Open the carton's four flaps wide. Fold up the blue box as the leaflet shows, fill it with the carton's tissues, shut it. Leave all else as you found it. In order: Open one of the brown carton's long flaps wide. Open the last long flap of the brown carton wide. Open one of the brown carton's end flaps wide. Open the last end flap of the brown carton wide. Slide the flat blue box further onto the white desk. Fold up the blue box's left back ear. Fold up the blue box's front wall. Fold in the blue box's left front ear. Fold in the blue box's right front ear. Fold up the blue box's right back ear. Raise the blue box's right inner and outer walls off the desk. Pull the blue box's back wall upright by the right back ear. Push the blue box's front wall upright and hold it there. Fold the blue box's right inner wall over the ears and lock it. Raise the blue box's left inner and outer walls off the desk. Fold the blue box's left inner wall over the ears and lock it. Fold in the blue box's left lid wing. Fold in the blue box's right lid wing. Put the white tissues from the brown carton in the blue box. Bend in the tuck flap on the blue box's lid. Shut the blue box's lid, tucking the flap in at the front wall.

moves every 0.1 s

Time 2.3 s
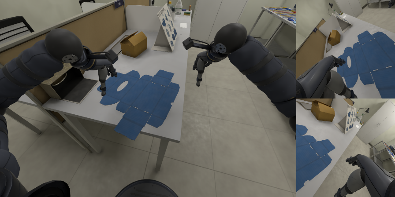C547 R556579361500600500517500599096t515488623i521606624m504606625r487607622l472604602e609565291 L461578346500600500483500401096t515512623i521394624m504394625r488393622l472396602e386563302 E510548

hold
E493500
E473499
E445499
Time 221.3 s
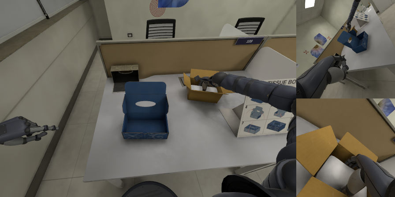C547 R592638399501600508518492598080t514499624i521594626m504594626r488595622l473596607e619564302 L400606301514594532422530445000t533422594i529390621m505460564r490462559l478463554e368535205 E488548

Rt502506501i500499500m500499500r500495500l500496502
Rt501510501i500496501m500498500
Rt502512501i500495501m500498500
Rt501514501i500494501m500497500
R501509500t502524500i500489501m500494500
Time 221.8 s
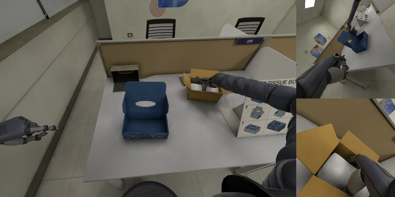C547 R592639399501600508518492598078t514501625i521594626m504594625r488592622l473592608e618565302 L400606301514594532422530445000t533422594i529390621m505460564r490462559l478463554e367535204 E488548

R501508500t502534497i500483500m500491499r500498500
Rm500491499l500499500
Rt503532496i500483499m500490499r500496500l500498501
R502509500t503532496i500482499m500489499r500495500l500497501
Ri500481499m500488499r500494500l500497501
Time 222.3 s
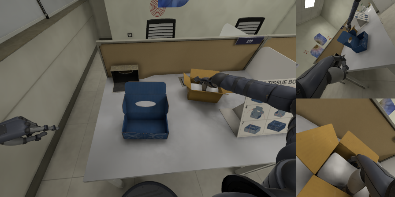C547 R592639398501600508518492598070t514507625i521592625m504592625r488591621l473590609e618565302 L400606301514594532422530445000t533422594i529390621m505460564r490462559l478463554e367535204 E488548

Rt503532495r500493500l500497500
R501509500t503533495m500488500l500498500
Ri500481500r500495500l500498500
R501507500t502534495i500481499m500488499
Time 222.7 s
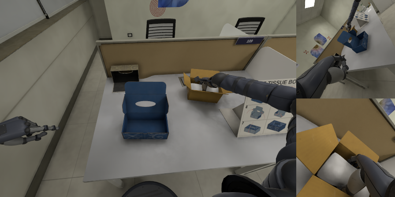C547 R592639399501600508518492598069t515506624i520591625m504591625r488590621l473587609e618565302 L400606301514594532422530444000t533422594i529390621m505460564r490462559l478463554e367535204 E488548

R501502500
R501495500e502495499
R501483500i500481499m500488499r500495500l500499500e504490498
R501470500l500499500
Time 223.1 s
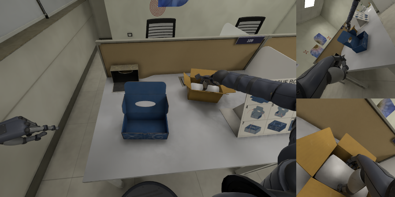C547 R592633398501600508518492598050t515518624i521584625m504584625r488586621l473585609e619562301 L400606301513594531422530444000t533422594i529390621m505460564r490462559l478463554e367535203 E488548

R501458500t503533493i500480499m500486499r500496500l500495500
R500453501t502523493i500481497m500486499r500496500l500489500
R500451501t498482504i501502501m500497501r500491500l499495500
R500452501t498476506l500498500
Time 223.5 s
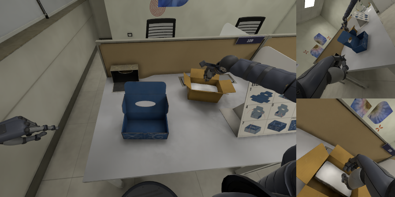C547 R592614398502600508518491598023t516533622i521569625m504572625r488578621l473577609e622557298 L400606301514594531422530444000t533422594i529390621m505460564r490462559l478463554e367535204 E488548

R501461501
R500480500
hold
hold
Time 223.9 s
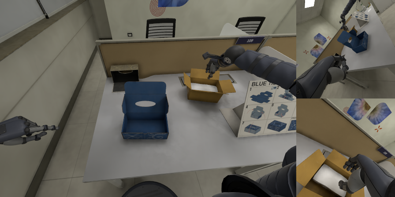C547 R592606398501600508518492598039t515520624i521574626m504574625r488575621l473577609e622554297 L400606301514594531422530444000t533422594i529390621m505460564r490462559l478463554e367535204 E488548

R500500500
Rt500498501i499503501m500498500
Rt500490502i498512502m500486492r500492497l500497499
Rt500480501i496522500m501476476r501477485l503480494
Rt500476499i495522498m502473461r502466461l506464476
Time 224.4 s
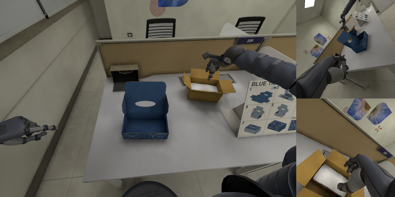C547 R592606398501600508518492598049t515509626i519587627m505558614r488564616l474570608e622554297 L400606301514594531422530444000t533422594i529390621m505460564r490462559l478463554e367535204 E488548

Rt500479497i496518496m501485462r502476454l505468459
Rm501495480r501491465l502485460
Rm501498492l501498480
Rm500500496l500500495
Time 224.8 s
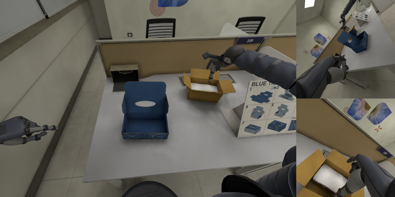C547 R592606398501600508518492598070t515488623i515605623m506543578r490540568l479538563e622554297 L400606301514594531422530444000t533422594i529390621m505460564r490462559l478463554e367535204 E488548

Rr500500498l501500498
hold
Rm500500499
Rl500500499
hold
hold
Rl500501499
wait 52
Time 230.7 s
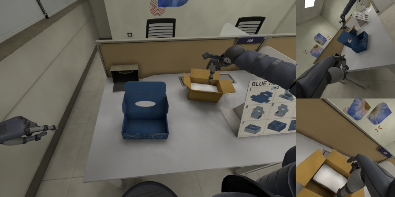C547 R592606398501600508518492598071t515488623i515605623m506543574r490540566l479539560e622554297 L400606301514594531422530444000t533422594i529390621m505460564r490462559l478463554e367535204 E488548

R502507500t500504501i500494502
R503515500499500500500
R504520500t500505501
R503520501499499500500
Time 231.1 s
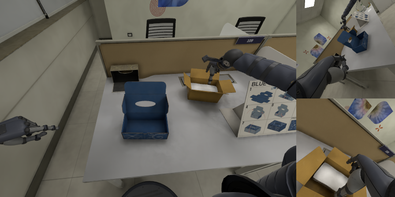C547 R593611398502600507518493598064t515492624i515600625m506543574r490540566l479539560e622556298 L400606301514594531422530444000t533422594i529390621m505460564r490462559l478463554e367535204 E488548

R503520501499499500500
R504519500499499501500t500501500
R504518500
R503515500499500500500
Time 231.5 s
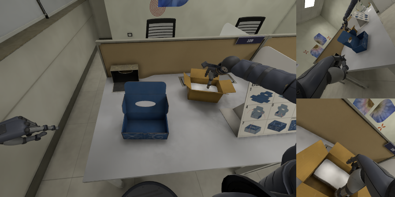C547 R595619398501600506517494598062t515494624i515599625m506543574r490540566l479539560e621558298 L400606301514594531422530444000t533422594i529390621m505460564r490462559l478463554e367535204 E488548

R501509500
hold
R500500500
hold
R500501500t500501500i500499500
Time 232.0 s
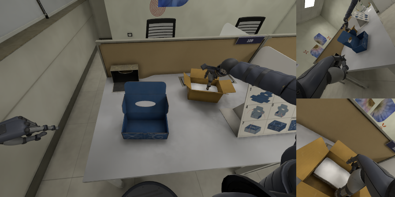C547 R595622398501600505517495598062t515494624i515599625m506543574r490540566l479539560e621559299 L400606301514594531422530444000t533422594i529390621m505460564r490462559l478463554e367535204 E488548

R500504500t500506501i500494501m500500499l500500499
R500508500t500501500i500499500m500501500l501500500
R500512500
R500515500m500500501
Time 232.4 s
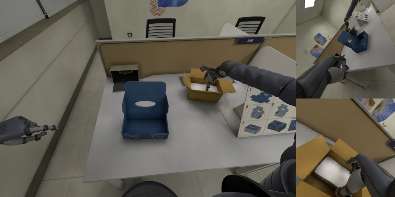C547 R595625398501600505517495598059t515497625i515597626m506544574r490540566l479539560e621560299 L400606301514594531422530444000t533422594i529390621m505460564r490462559l478463554e367535204 E488548

R500518499
R500520499
R500518500
R500516500
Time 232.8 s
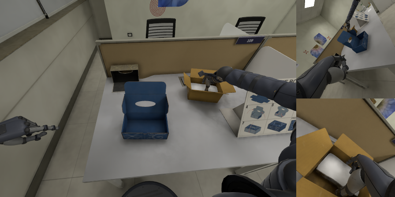C547 R595633398501600505517495598060t515496624i515598625m506544575r490540566l479539560e619562300 L400606301514594531422530444000t533422594i529390621m505460564r490462559l478463554e367535204 E488548

R500513500
R500510500
R500507500i500499500e498498503
R500506499e499499501
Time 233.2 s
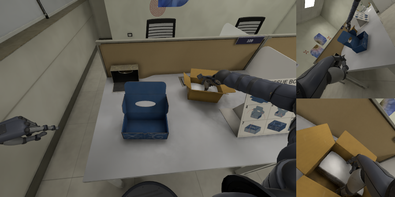C547 R595637399501600506517494598060t515496624i515600625m506544575r490540566l479539560e619563301 L400606301514594532422530444000t533422594i529390621m505460564r490462559l478463554e367535204 E488548

Re499499502
Ri500497501
hold
Ri501496501
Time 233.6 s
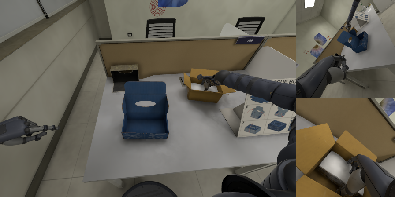C547 R595637399501600506517494598061t515496624i514600625m506544575r490540566l479539560e619563301 L400606301514594531422530444000t533422594i529390621m505460564r490462559l478463554e367535204 E488548

Rt500504500i501493501
R501503499t500505500
Rt500505500i501493501
R500502498t499505500i500493501
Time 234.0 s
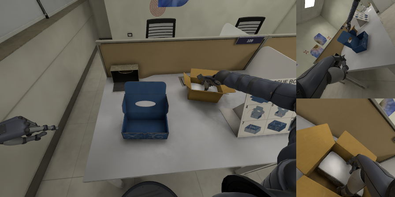C547 R595637399501600506517493598053t515501624i515596625m506544575r490540566l479539560e619563301 L400606301514594531422530444000t533422594i529390621m505460564r490462559l478463554e367535204 E488548

R500501496t499504500
R500502496t500503500
R500502496
R500501496i501494500
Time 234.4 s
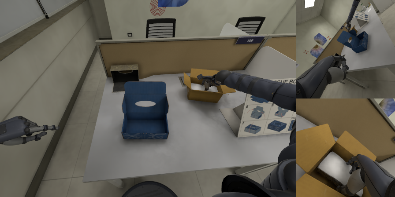C547 R595636398501600506517494598050t515505624i514595625m506544575r490540566l479539560e619562300 L400606301514594531422530444000t533422594i529390621m505460564r490462559l478463554e367535204 E488548

R500501496
R499501497t500504500i501496501m500500499
R499501497t500514499i501487501m500500497r500501498l500500498
R500501498t500503500i500493501m500500499r500501500l500500499
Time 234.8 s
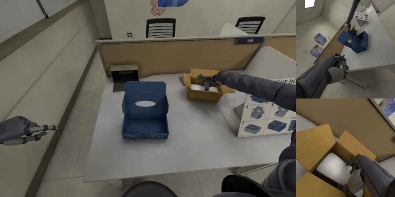C547 R595636397501600506517494598039t515512624i515589626m506544573r490540565l479539559e620562300 L400606301514594531422530444000t533422594i529390621m505460564r490462559l478463554e367535204 E488548

R500501499t501507500i501486500m500500498r500500498l500500498
R500498499t500492500i500499500m500500502r500500501l500500501
R500495500t499492500
R501494502t499492500
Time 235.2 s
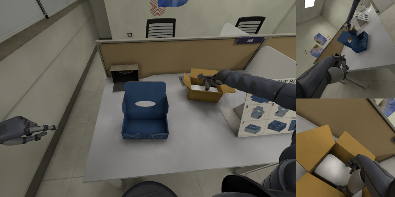C547 R595635397501600505517495598045t515505624i515587626m506544574r490540566l479539559e620562299 L400606301513594531422530444000t533422594i529390621m505460564r490462559l478463554e367535204 E488548

R501494504t500496500i500501500
R500496503t501500500
R500498501t500502500
Rt500502500
hold
Rt500495500i500506500
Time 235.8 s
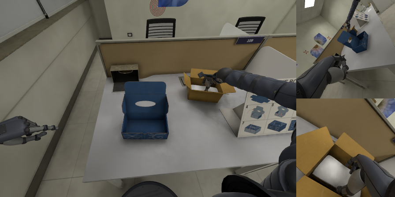C547 R595633397501600505517495598046t515505624i515588626m506544575r490540566l479539559e620561300 L400606301513594531422530444000t533422594i529390621m505460564r490462559l478463554e367535204 E488548

Rt500491500i500509500
R500500501500499500500
hold
R500500501i500501500
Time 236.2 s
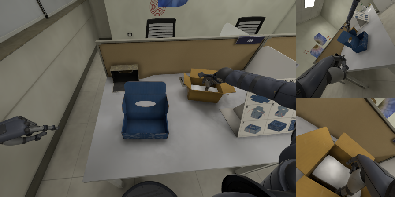C547 R595633398501600505516495599059t515496624i515597626m506544575r490540566l479539559e620561300 L400606301513594531422530444000t533422594i529390621m505460564r490462559l478463554e367535204 E488548

R500500501
R500501501
R500502500
R500503500
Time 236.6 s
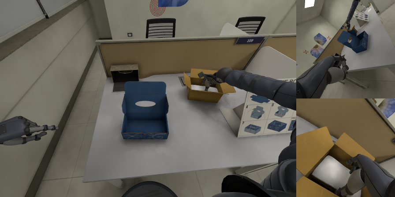C547 R595634398501600505516495599060t515496624i515598626m506544575r490540566l479539559e619562300 L400606301514594531422530444000t533422594i529390621m505460564r490462559l478463554e367535204 E488548

R500504500
R500506500
R500506499
R500506499
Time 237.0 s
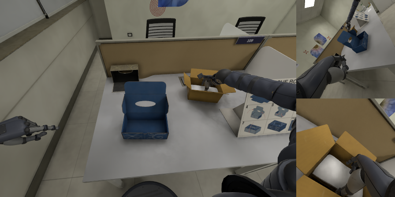C547 R595636398501600505516495599060t515496624i515598626m506544575r490540566l479539559e619562300 L400606301514594531422530444000t533422594i529390621m505460564r490462559l478463554e367535204 E488548

R500506500
R500506500
R500505500
R500505500
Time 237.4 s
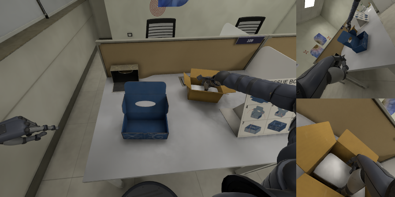C547 R595638398501600505516495599060t515496624i515598626m506544575r490540566l479539559e618563301 L400606301514594531422530444000t533422594i529390621m505460564r490462559l478463554e367535204 E488548

R500506500
R500506500
R500506500
R500505500
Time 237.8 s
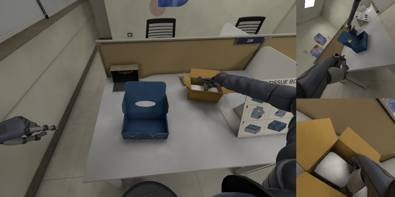C547 R595641398501600505516495599060t515496624i515598626m506544575r490540566l479539559e618564301 L400606301514594531422530444000t533422594i529390621m505460564r490462559l478463554e367535204 E488548

R500505500
R500504500
R500503500
hold
